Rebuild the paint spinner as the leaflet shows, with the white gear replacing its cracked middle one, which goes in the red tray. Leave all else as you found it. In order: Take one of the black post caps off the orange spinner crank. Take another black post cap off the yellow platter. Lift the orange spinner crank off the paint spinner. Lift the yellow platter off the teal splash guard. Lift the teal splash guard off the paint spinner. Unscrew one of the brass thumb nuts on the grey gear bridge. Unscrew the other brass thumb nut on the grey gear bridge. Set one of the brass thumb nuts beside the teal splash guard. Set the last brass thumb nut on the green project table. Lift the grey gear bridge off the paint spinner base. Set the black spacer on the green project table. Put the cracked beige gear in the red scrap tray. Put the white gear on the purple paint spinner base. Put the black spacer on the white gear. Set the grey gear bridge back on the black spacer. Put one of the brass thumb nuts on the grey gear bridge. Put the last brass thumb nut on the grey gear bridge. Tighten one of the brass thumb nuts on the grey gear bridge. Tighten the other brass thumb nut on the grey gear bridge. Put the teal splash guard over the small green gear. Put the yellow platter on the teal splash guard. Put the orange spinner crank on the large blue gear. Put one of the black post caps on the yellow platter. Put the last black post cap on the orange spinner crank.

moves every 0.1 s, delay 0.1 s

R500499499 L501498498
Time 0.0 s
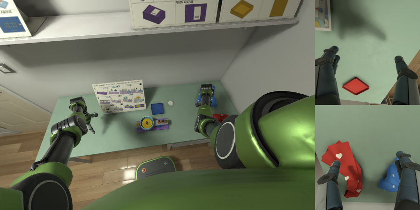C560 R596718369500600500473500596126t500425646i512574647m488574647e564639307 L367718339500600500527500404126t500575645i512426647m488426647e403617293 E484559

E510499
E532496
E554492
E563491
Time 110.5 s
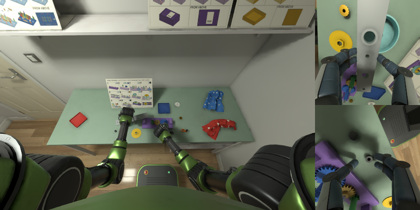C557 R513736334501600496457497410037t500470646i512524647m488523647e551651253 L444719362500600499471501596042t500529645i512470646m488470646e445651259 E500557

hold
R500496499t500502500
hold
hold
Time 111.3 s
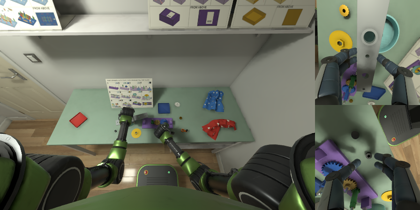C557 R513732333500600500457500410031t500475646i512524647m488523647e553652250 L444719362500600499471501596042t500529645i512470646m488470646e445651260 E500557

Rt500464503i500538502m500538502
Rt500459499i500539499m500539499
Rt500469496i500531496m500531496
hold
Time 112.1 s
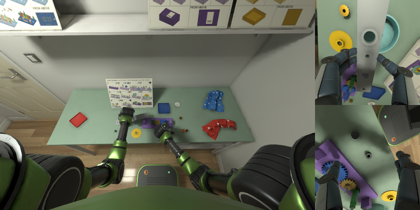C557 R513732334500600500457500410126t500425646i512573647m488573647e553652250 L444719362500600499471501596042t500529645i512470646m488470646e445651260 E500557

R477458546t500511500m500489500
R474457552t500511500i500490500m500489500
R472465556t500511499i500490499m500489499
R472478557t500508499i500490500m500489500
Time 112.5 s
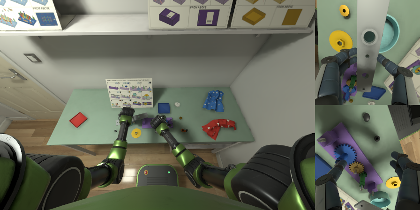C557 R506721347500600500457500410101t500443647i512561647m488560647e547651259 L444719362500600499471501596042t500529645i512470646m488470646e445651260 E500557

R479504544t500509499i500490499m500489499
R487525527t500512498i500489500m500488498
R495527511t500512494i500489497m500488494
R499517503t500513489i500488492m500487489
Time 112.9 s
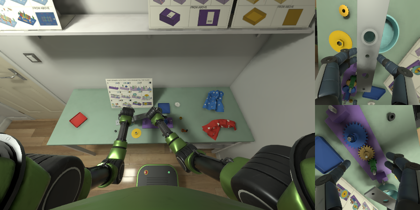C557 R499722360500600499457499410077t500453645i512548647m488546645e538647273 L444719362500600499471501596042t500529645i512470646m488470646e445651259 E500557

Rt500513486i500488487m500487486
Rt500511489i500488486m500489489
Rt500511494i500489491m500489494
R500500499t500508498i500490496m500495499
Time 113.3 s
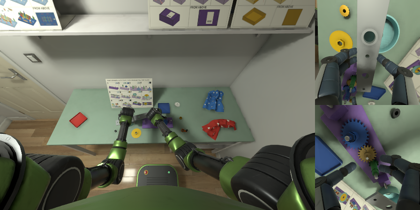C557 R499725362500600500457500410045t500469631i512532633m488530631e537646276 L444719362500600499471501596042t500529645i512470646m488470646e445651259 E500557

Rt500502498i500498498m500498499
Rt500502500i500499500m500499500
R501501500t500502499i500499499m500498499
R501504501t500505499i500496499m500496499
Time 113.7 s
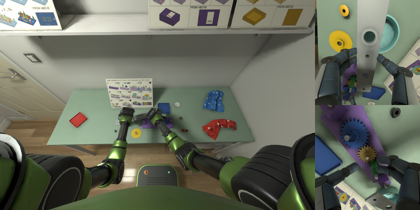C557 R499725361500600500457500410036t500473629i512527631m488526631e537646275 L444719362500600499471501596042t500529645i512470646m488470646e445651259 E500557

R501510502t500507497i500494498m500495498
R500517501t500501500i500499500m500499500
R500523500t500498501i500499501m500500501
R500526499
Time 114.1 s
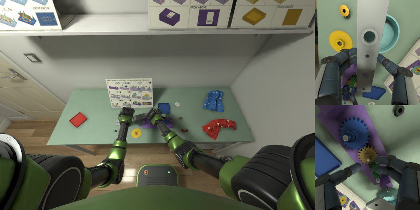C557 R499729362500600500457500410027t500478628i512523629m488523629e536645277 L444719362500600499471501596042t500529645i512470646m488470646e445651259 E500557

R501525499i500500501
R501520499
R501513499
hold
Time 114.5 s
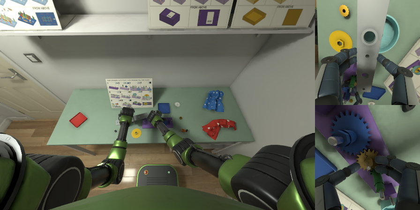C557 R499737362500600500457500410030t500476629i512524631m488523631e534643280 L444719362500600499471501596042t500529645i512470646m488470646e445651259 E500557

hold
hold
hold
Rt500504501i500495500m500495500
hold
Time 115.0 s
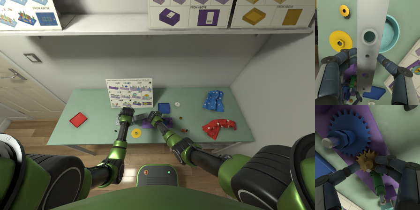C557 R499737362500600500457500410030t500476629i512523631m488523631e533643281 L444719362500600499471501596042t500529645i512470646m488470646e445651259 E500557

Rt500504500i500495500m500495500
Rt500505500i500495500m500495500
Rt500500499i500495500m500495500
Ri500495500m500495500
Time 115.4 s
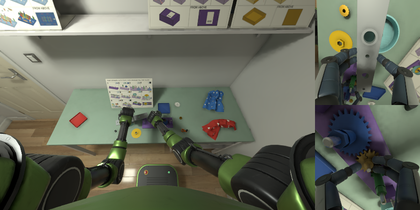C557 R499737362500600500457500410021t500479630i512517631m488517631e533643281 L444719362500600499471501596042t500529645i512470646m488470646e445651259 E500557

Rt500499500i500498500m500495500
Ri500501500m500495500
Rm500495500
Rt500501500i500499500m500500499
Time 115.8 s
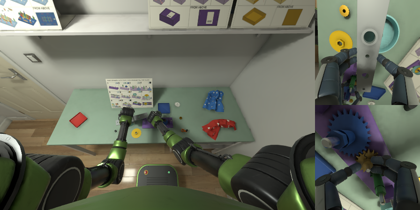C557 R499737362500600500457500410018t500479629i512515631m488512631e534643281 L444719362500600499471501596042t500529645i512470646m488470646e445651260 E500557

Rt500503499i500497499m500499499
Rt500505498i500495498m500497498
R501499499t500505498
R501495499t500504498i500495498m500496498
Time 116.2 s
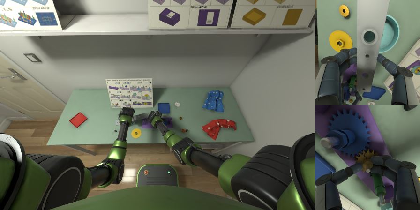C557 R499738362500600500457500410014t500482628i512514630m488512630e534643281 L444719362500600499471501596042t500529645i512470646m488470646e445651259 E500557

R501488500t500503499m500496498
R501478500
R501468500m500496498
R501461500i500495498
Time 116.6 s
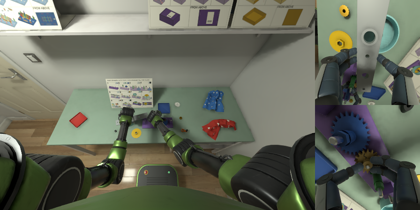C557 R499734362500600500457500410012t500483627i512514630m488511630e534644279 L444719362500600499471501596042t500529645i512470646m488470646e445651259 E500557

R501456500
R501452500
R501452499t500503499
R501465499
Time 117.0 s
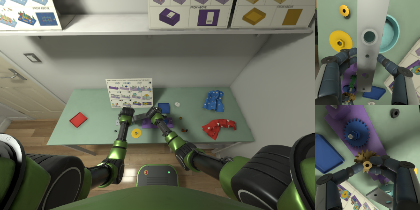C557 R499720362500600500457500410011t500483628i512513630m488510630e537646275 L444719362500600499471501596042t500529645i512470646m488470646e445651259 E500557

R501480498m500497499
hold
R500497499
hold
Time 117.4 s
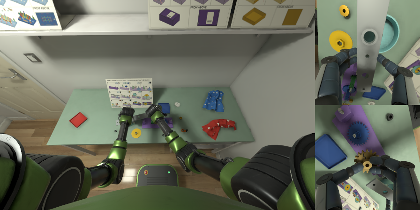C557 R499714362500600500457500410011t500483628i512513630m488510630e538647274 L444719362500600499471501596042t500529645i512470646m488470646e445651259 E500557

hold
hold
B502504503
B505511507
B509519512
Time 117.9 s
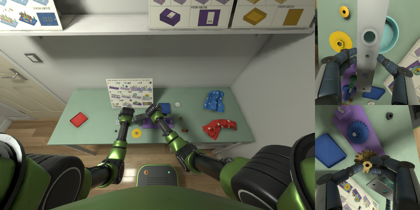C557 R498713362500600500457500410011t500483628i512513630m488510630e538646274 L444718362500600500471500596042t500529645i512470646m488470646e444651260 E500557

B513526517
B517533521
B520540525
B522546529
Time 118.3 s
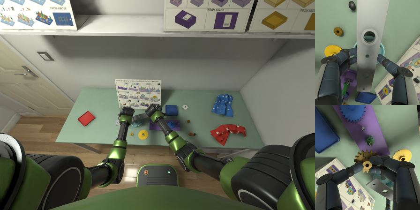C557 R498713363500600500457500410011t500483628i512513630m488510630e539646273 L443719362500600499471501596042t500529645i512470646m488470646e446651259 E500557

B523550533
B525555536
B527559538
B529561539
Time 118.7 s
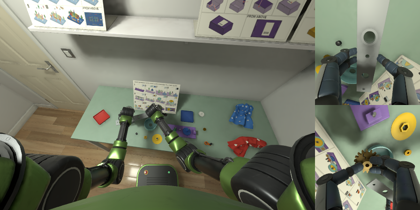C557 R498713362500600500457500410011t500483628i512513630m488510630e541646272 L444719362500600499471500596042t500529645i512470646m488470646e448651259 E500557

B530563541
B530565542
B530565542
B530564541
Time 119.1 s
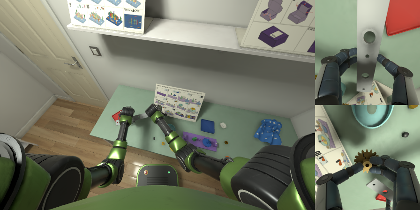C557 R499714362500600500457500410011t500483628i512513630m488510630e542646271 L444719361500600499471501596042t500529645i512470646m488470646e449651258 E500557

B529562540
B528560539
B526556536
B524552533
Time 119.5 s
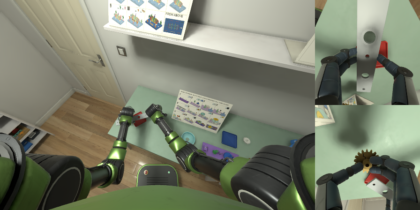C557 R499713362500600500457500410011t500483628i512513630m488510630e542646271 L444719361500600499471501596042t500529645i512470646m488470646e449651258 E500557

B522547530
B520541527
B517535523
B514528519
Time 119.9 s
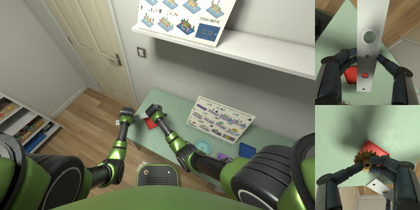C557 R500714362500600500457500410011t500483628i512513630m488510630e542646272 L445719361501600499471501596042t500529645i512470646m488470646e448651258 E500557

B511521514
B507514509
hold
hold
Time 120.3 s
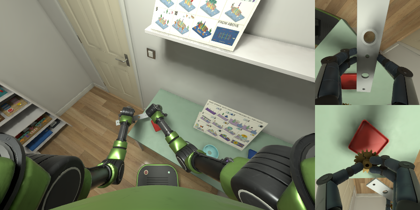C557 R500714362500600500457500410011t500483628i512513630m488510630e540647273 L445719361500600499471501596042t500529645i512470646m488470646e447651258 E500557

hold
hold
hold
hold
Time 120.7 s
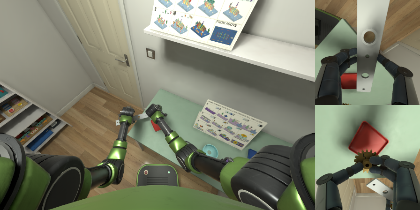C557 R499713362500600500457500410011t500483628i512513630m488510630e537647274 L444719362500600500471500596042t500529645i512470646m488470646e444651260 E500557

hold
hold
hold
Lt500485497i500514497m500515495
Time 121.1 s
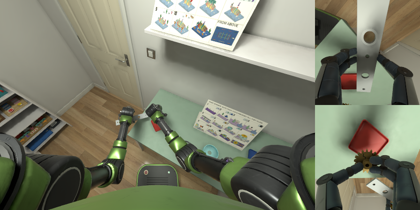C557 R499714362500600500457500410011t500483628i512513630m488510630e538646274 L444719362500600499471501596042t500529645i512470646m488470646e445651259 E500557

hold
hold
hold
R499514499500498500500
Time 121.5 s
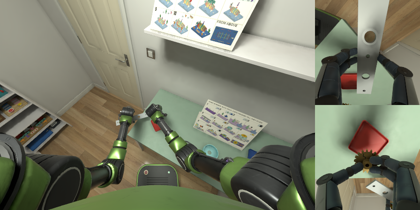C557 R499713362500600500457500410011t500483628i512513630m488510630e538646274 L444719362500600499471501596042t500531646i512471646m488471645e445651259 E500557

R499529499500495500500
R499541499500493500500
R499542500500493500500
R499531499
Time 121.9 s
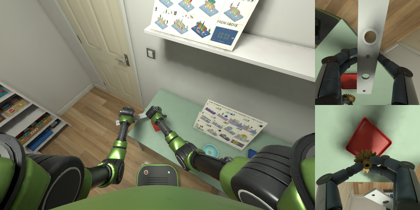C557 R498722362500600500462500407011t500483628i512513630m488510630e537646275 L444719362500600499471501596042t500531646i512471646m488471645e445651259 E500557

R500517499501497500500
R500506499
hold
hold
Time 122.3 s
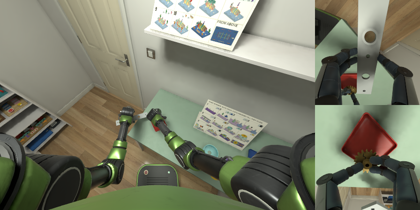C557 R498729362500600500465500406011t500483628i512513630m488510630e536645276 L444719362500600499471501596042t500531646i512471646m488471645e445651259 E500557

hold
R505510496499500501500
R510520493498500502500
R510528492 Lt500483495i500512497m500513497
R507529494498500501500
